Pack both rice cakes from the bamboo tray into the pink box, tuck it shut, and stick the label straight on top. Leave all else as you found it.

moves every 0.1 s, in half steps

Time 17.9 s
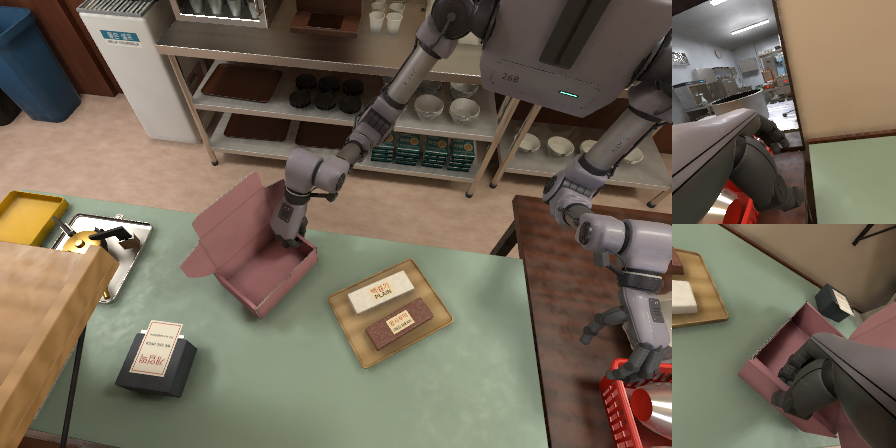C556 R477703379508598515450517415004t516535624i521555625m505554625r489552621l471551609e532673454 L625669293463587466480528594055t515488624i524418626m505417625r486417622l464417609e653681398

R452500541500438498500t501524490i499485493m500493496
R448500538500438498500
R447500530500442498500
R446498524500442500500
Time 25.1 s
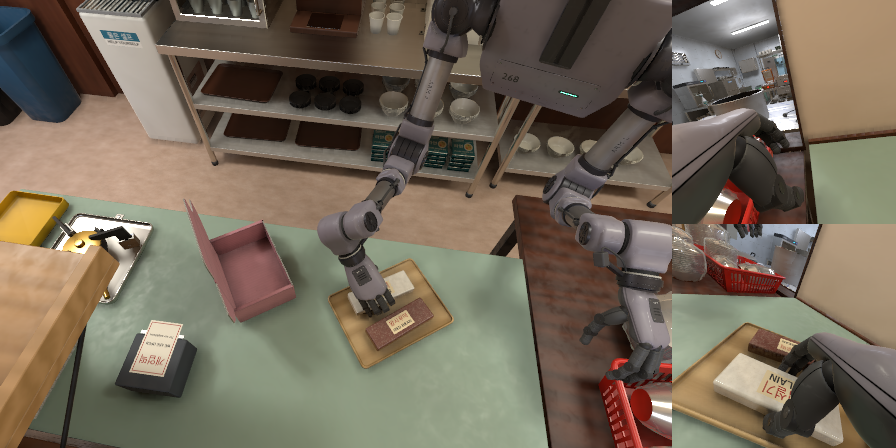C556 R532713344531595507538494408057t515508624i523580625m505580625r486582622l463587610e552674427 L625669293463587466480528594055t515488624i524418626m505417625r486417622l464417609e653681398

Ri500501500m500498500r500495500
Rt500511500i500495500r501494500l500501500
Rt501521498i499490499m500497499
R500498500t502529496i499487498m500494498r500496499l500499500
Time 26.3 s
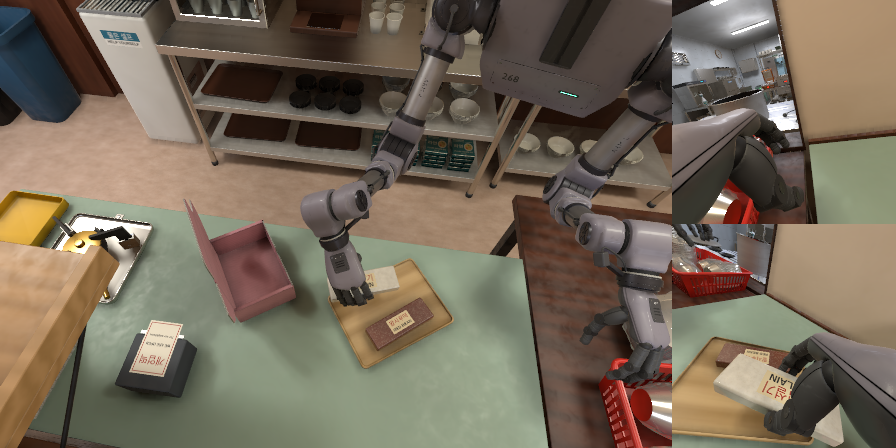C556 R519694341531595507518502402053t514511624i523578625m505578625r486579622l464586610e543670423 L625669293463587466480528594055t515488624i524418626m505417625r486417622l464417609e653681398

R372458491514564503500
R369464499511566505500
R370472507507568505500
R371480517505568508500
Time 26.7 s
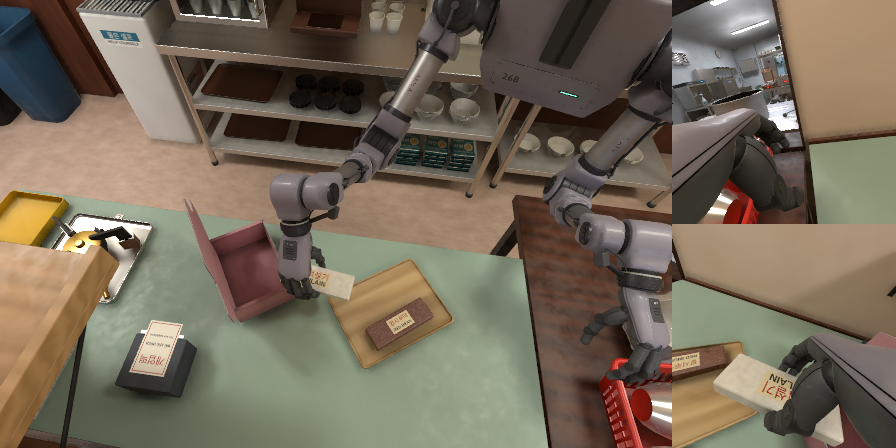C556 R488686341531595499465510407053t514511624i523578625m505578625r486579622l464586610e531664423 L625669293463587466480528594055t515488624i524418626m505417625r486417622l464417609e653681398

R374490529501568508500
R376498541497568510500
R381508553491566511500
R384516564487566513500
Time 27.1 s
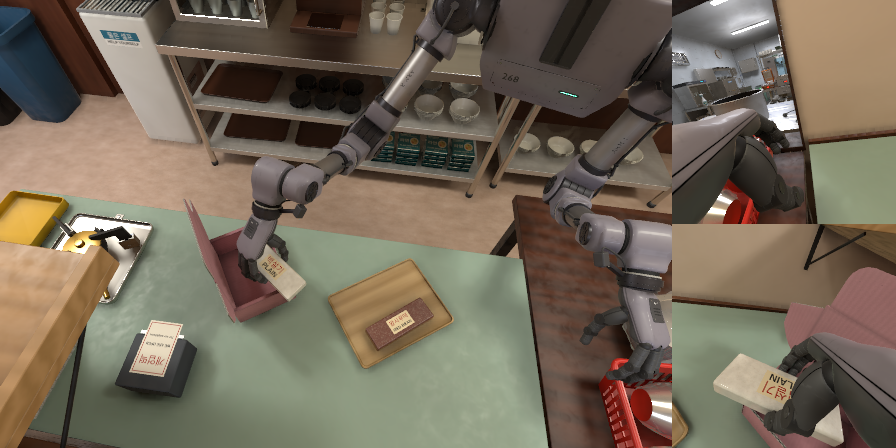C556 R462686349521596482425504434053t514511624i523578625m505578625r486579622l464586610e523663430 L625669293463587466480528594055t515488624i524418626m505417625r486417622l464417609e653681398

R399522569483560514500
R416522563483548512500
R450516541489528507500
R482506516496512504500
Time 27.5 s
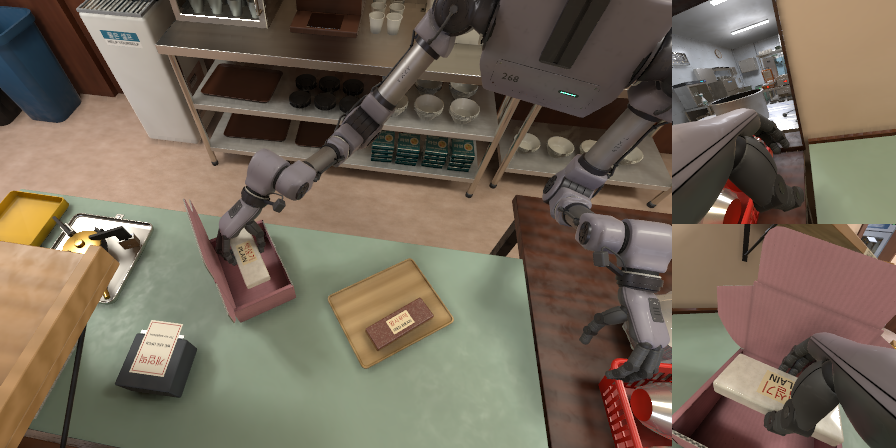C556 R447689359508595469410494458053t514511624i523578625m505578625r486579622l464586610e520665442 L625670293463587466480528594055t515488624i524418626m505417625r486417622l464417609e653681398

R498502500t503527496
hold
R500502500
R496510502
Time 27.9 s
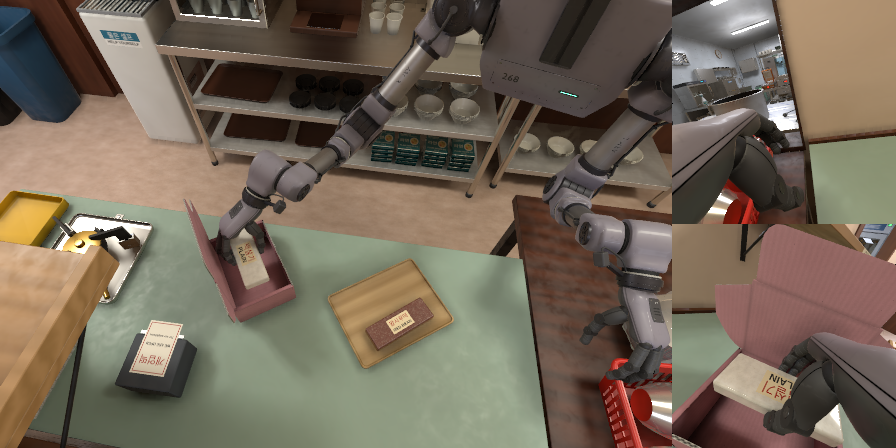C556 R448690359507595469409493458053t515511624i523578625m505578625r486578622l464586610e521665442 L625669293463587466480528594055t515488624i524418626m505417625r486417622l464417609e653681398

R492524503500502500500
R488544505
R488560505500504500500
R492568505
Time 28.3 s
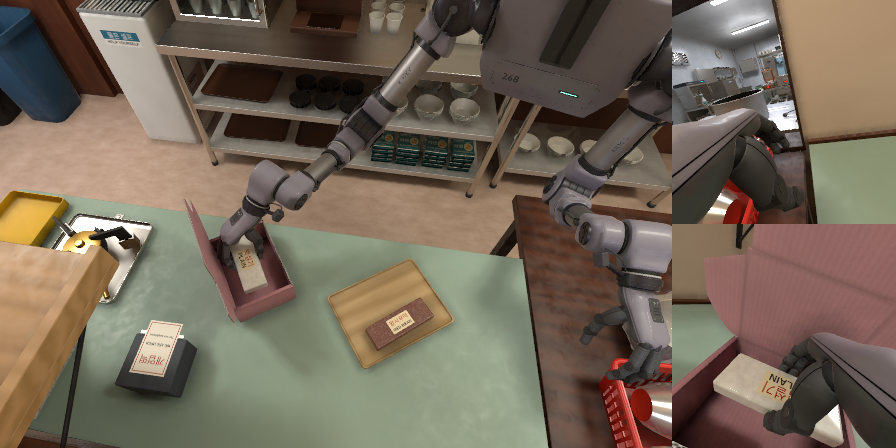C556 R445700360507595469408494460053t515511625i523578625m505578625r486578622l464586610e522666442 L625669293463587466480528594055t515488624i524418626m505417625r486417622l464417609e653681398

R496568502
R498558500
R500546500t501521497i499489498m500494499r500497500
R500526500t500507500i500496500m500498500r500499500
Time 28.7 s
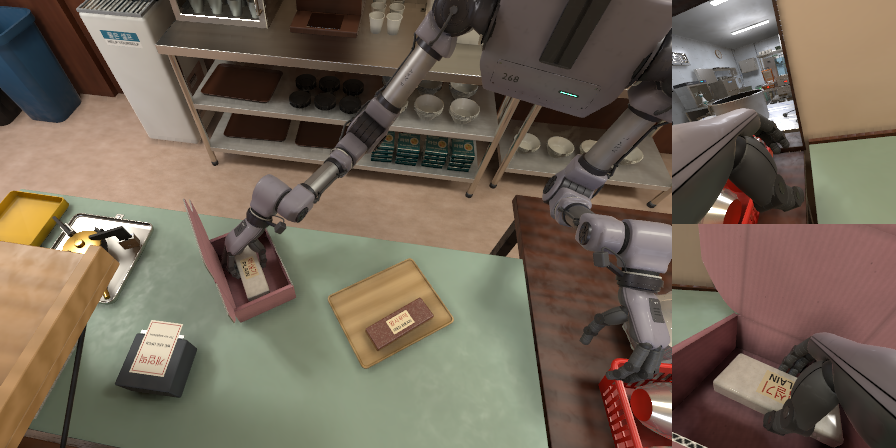C556 R445712360507595469408494460053t515510624i523578625m505578625r486578622l464586610e524667440 L625669293463587466480528594055t515488624i524418626m505417625r486417622l464417609e653681398

R500514500t500499500i500501500m500501500r500501500
Rl500501500
Ri500501500m500501500r500501500l500502500
Rt501500500i500501500m500501500r500501500
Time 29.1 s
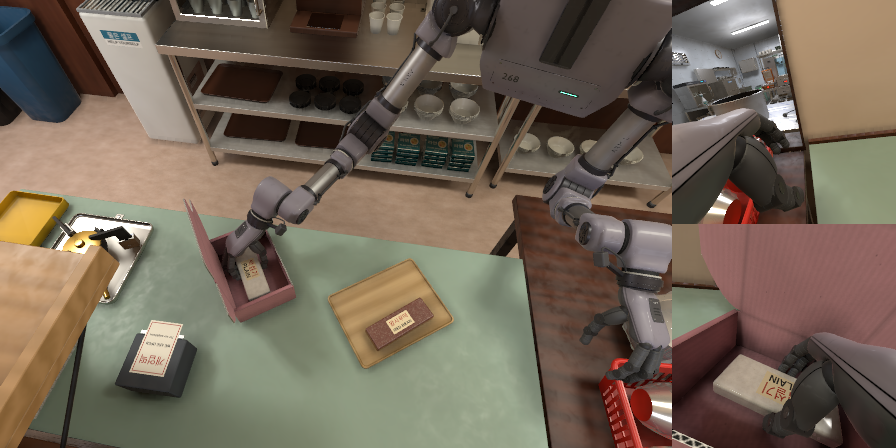C556 R445713360507595469408493460057t515508624i523580625m505580625r486580622l463587610e525667440 L625669293463587466480528594055t515488624i524418626m505417625r486417622l464417609e653681398

R500498500t500498500i500503500m500503500r500503500l499503499
R500490500t500495500i501507500m500507500r499508500l499505498
R500476500t500492500i501510500m500510500r499511500l498508497
R500454500t500495500i501508500m500509500l499507497
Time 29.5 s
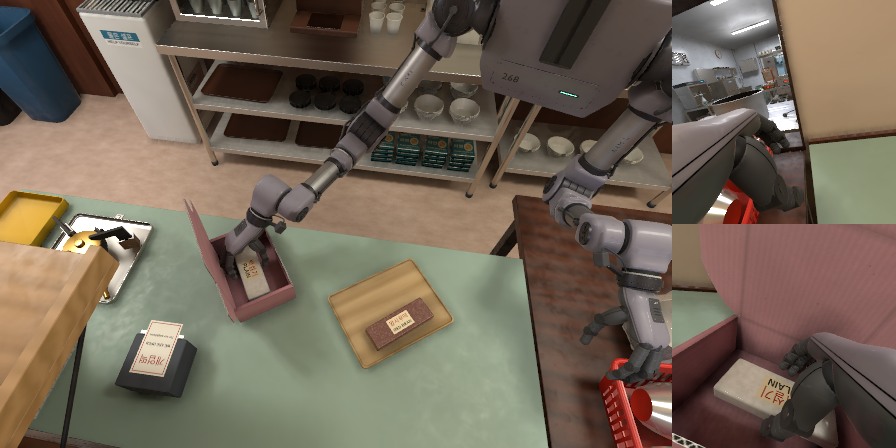C556 R445710360506595469408493460068t515503625i524586626m505586625r486587622l463590609e524667440 L625669293463587466480528594055t515488624i524418626m505417625r486417622l464417609e653681398

R502432500t500499500m500505500l499505498
R510418497502496498500l500501500
R523414492504490498500i500501500l500499501
R552430477509478493500
